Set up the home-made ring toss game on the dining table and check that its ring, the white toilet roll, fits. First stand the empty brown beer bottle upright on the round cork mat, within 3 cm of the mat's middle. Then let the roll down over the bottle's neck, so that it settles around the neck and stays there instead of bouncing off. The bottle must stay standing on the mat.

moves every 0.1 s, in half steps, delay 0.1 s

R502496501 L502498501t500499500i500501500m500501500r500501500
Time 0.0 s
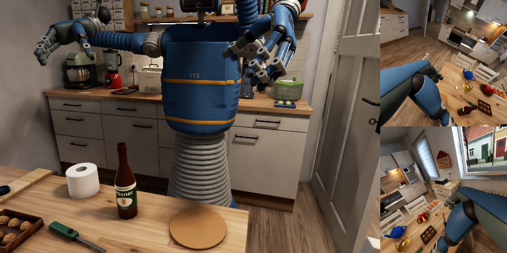C519 R374508498518567428403500476154t526483696i537667699m507668700r478668694e336487643 L537512430425566499475473593153t527518696i537333698m507332700r478331694e553400546

L489504499495508497500t500491502i500509501m500509500r500509500
L465514495486518494500t500488502i500513501m500512500r500512500
L440524492476532490500t500485501i500514500m500512500r500512500
L423532490469542486500t500489500i500512500m500512500r500512500e487526454
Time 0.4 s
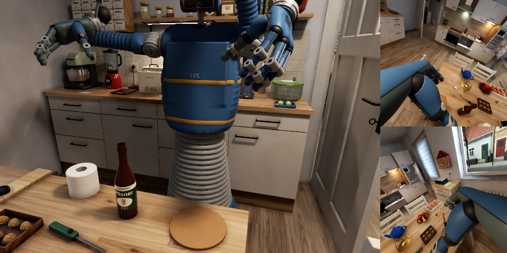C519 R374508498518567428403500476154t526483696i537667699m507668700r478668694e336487644 L534514430427568501481479596136t527507698i537345700m507343699r478342694e553401545

L418532489465550485500t499491499i500512500m500512500r500512500e484532449
R505496503 L420532489462552484500t499489500i500513500m500512500r500512500e481536445
L423528490460552484500t500488500i500512500m500512500r500512500e483536447
L429528493460552484500t500489500i500512500m500512500r500512500e491532446
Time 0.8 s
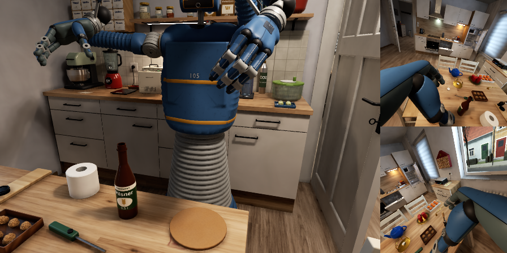C519 R374508498518567428403500476154t526483696i537667699m507668700r478668694e336487643 L520521428436576507510500599105t526492698i537363700m507358699r478358694e551405538

L432526494460552484500t500490500i500512500m500512500r500512500e519526447
L434524493461552486500t500491500i500505500m500512500r500511500e520526447
L434524493461552486500t500491500i500504500m500505500r500505500
L436522495461552486500t500498500m500504500r500503500
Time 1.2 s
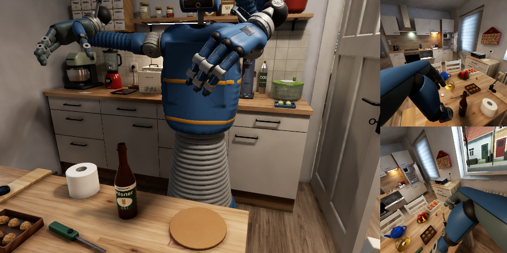C519 R375508498518567428403500476154t526483696i537667699m507668700r478668694e336487643 L507526426447584507543520588078t526479698i537374700m507374700r478373694e552409530

L436522495460552484500t500497500
L435522497460552484500t500499500i500502500
L437522497460552484500t501492499i500505499m500503499r500501500
L439524498462552484500t500498500i500501500m500501500e496536457
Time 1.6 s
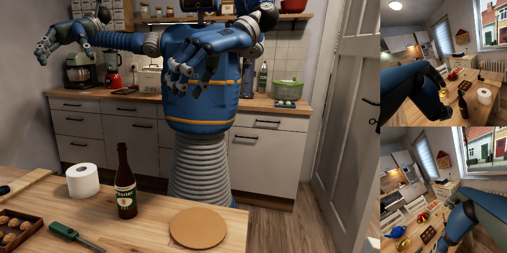C519 R374508498518567428403500476154t526483696i537667699m507668700r478668694e336487644 L495532425460591501574532558070t527474698i537378699m507377699r478375694e548416522

L439524498463552485500t500501500i500498500m500499500e498536457
L439524498461552486500e487540462
L439524498461552486500t500501500
L435528499461552486500e480544466
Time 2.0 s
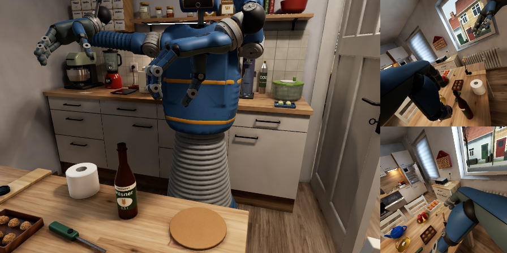C519 R375508498518567428403500476154t526483696i537667699m507668700r478668694e336486643 L485536424467594493590533527072t526474698i537376699m507376699r478375694e547420518

L433528498462552484500e485544463
L435530497460552484500e484544465
L435530497461552486500e485546463
L433536498461552486500e484550463
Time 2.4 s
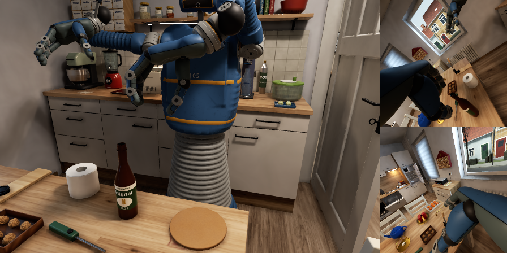C519 R374508498518567428403500476154t526483696i537667699m507668700r478668694e336486643 L472543422474594479596523484072t526474698i537376699m507376699r478375694e543428513

L431542498463552485500e484556459
L429550497463552485500e486562458
L431558496466544489500e482568457
L436564495473534493500e477572461
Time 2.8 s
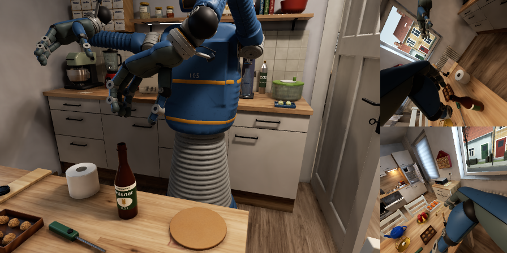C519 R374508498518567428403500476154t526483696i537667699m507668700r478668694e336486643 L460550421475591468588508453072t526474698i537376699m507376699r478375694e541434508

L449560497482522497500e485568461
L464552498e494560462
L479534500
L494516500
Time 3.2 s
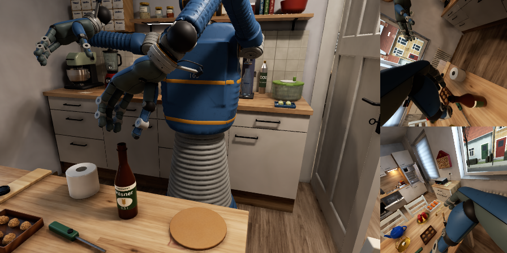C519 R374508498518567428403500476154t526483696i537667699m507668700r478668694e336486643 L450562419474589462581499441072t526474698i537376699m507376699r478375694e538445502

hold
hold
L503496503
hold
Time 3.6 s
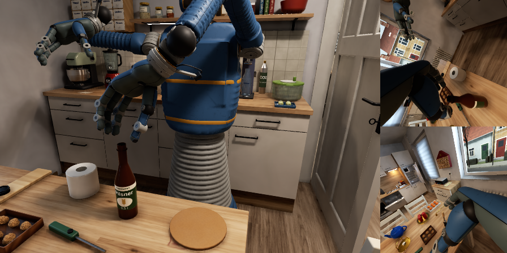C519 R374508498518567428403500476154t526483696i537667699m507668700r478668694e336486643 L450563419473588462581500442072t526474698i537376699m507376699r478375694e538445502

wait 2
L505494505
L507494504
hold
L505496503
